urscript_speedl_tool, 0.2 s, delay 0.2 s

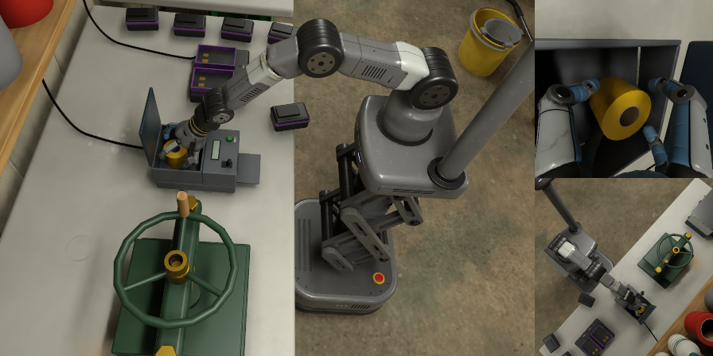R -165 966 685, -51 86 2, -58 -37 73, 79, tips 0 -46 123, 46 0 123, 0 46 123, -46 0 123. Camera 1856, 7 84 53, 100 -9 0

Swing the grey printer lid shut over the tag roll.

speedl(in_tool([0.062, 0.078, -0.157, -0.05, 0.04, 0.00]), a=5)
rq_move(95)
set_thumb([0.000, 0.000, 0.000])
set_index([0.000, 0.000, 0.000])
set_middle([0.000, 0.000, 0.000])
set_ring([0.000, 0.000, 0.000])
